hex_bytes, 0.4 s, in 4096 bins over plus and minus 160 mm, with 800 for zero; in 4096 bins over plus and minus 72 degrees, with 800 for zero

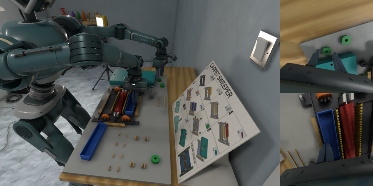R -27 496 682, -2 100 0, -99 -2 12, 2. L 126 495 946, 0 100 0, -60 0 -80, 42. Base. Camera 543, 0 55 83, 100 0 0

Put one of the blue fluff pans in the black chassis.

7FB7FF8278048027FFFFF8008008008008008009D6800800800
